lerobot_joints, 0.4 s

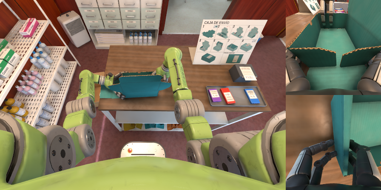R joints -5 4 56 37 51 -116 -45, 564 -104 29, 2 21 -98, 0 98 21, 10, tips 18 -5 139, 18 22 144, -18 24 144, -18 5 143. L joints 18 17 31 22 106 -123 18, 532 113 28, 0 -93 -36, -100 0 0, 126, tips 19 99 128, 18 -93 135, -18 -92 136, -18 98 132. Torso joints 731. Base. Head 0 63. Camera 92 2 737, 46 0 -89, 0 -100 0
{"right_j1.pos": -4.6, "right_j2.pos": 4.0, "right_j3.pos": 55.9, "right_j4.pos": 36.5, "right_j5.pos": 50.9, "right_j6.pos": -116.0, "right_j7.pos": -45.5, "right_grip.pos": 8, "right_thumb_x.pos": 18.5, "right_thumb_y.pos": -4.6, "right_thumb_z.pos": 138.6, "right_index_x.pos": 18.4, "right_index_y.pos": 21.6, "right_index_z.pos": 143.7, "right_middle_x.pos": -18.4, "right_middle_y.pos": 24.0, "right_middle_z.pos": 144.5, "right_ring_x.pos": -18.4, "right_ring_y.pos": 4.8, "right_ring_z.pos": 142.9, "left_j1.pos": 18.1, "left_j2.pos": 17.5, "left_j3.pos": 31.3, "left_j4.pos": 22.3, "left_j5.pos": 106.2, "left_j6.pos": -123.0, "left_j7.pos": 18.2, "left_grip.pos": 100, "left_thumb_x.pos": 18.9, "left_thumb_y.pos": 98.9, "left_thumb_z.pos": 128.4, "left_index_x.pos": 18.4, "left_index_y.pos": -92.6, "left_index_z.pos": 135.0, "left_middle_x.pos": -18.4, "left_middle_y.pos": -91.6, "left_middle_z.pos": 135.6, "left_ring_x.pos": -18.4, "left_ring_y.pos": 97.7, "left_ring_z.pos": 131.8, "t1.pos": 730.6, "forward.pos": 0.0, "left.pos": 0.0, "turn_left.pos": 0.0, "pan.pos": 0.0, "tilt.pos": 62.9}

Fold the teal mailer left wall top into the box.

{"right_j1.pos": -4.8, "right_j2.pos": 3.4, "right_j3.pos": 57.0, "right_j4.pos": 36.4, "right_j5.pos": 51.4, "right_j6.pos": -117.6, "right_j7.pos": -44.9, "right_grip.pos": 24, "right_thumb_x.pos": 18.5, "right_thumb_y.pos": -22.6, "right_thumb_z.pos": 147.0, "right_index_x.pos": 18.4, "right_index_y.pos": 23.2, "right_index_z.pos": 146.8, "right_middle_x.pos": -18.4, "right_middle_y.pos": 22.6, "right_middle_z.pos": 146.5, "right_ring_x.pos": -18.4, "right_ring_y.pos": -26.5, "right_ring_z.pos": 146.9, "left_j1.pos": 18.1, "left_j2.pos": 16.6, "left_j3.pos": 32.2, "left_j4.pos": 22.7, "left_j5.pos": 106.4, "left_j6.pos": -123.3, "left_j7.pos": 18.6, "left_grip.pos": 100, "left_thumb_x.pos": 18.9, "left_thumb_y.pos": 95.4, "left_thumb_z.pos": 131.1, "left_index_x.pos": 18.4, "left_index_y.pos": -88.2, "left_index_z.pos": 137.4, "left_middle_x.pos": -18.4, "left_middle_y.pos": -87.6, "left_middle_z.pos": 138.1, "left_ring_x.pos": -18.4, "left_ring_y.pos": 91.0, "left_ring_z.pos": 136.6, "t1.pos": 730.3, "forward.pos": 0.2, "left.pos": -0.1, "turn_left.pos": 0.0, "pan.pos": 0.0, "tilt.pos": 62.9}
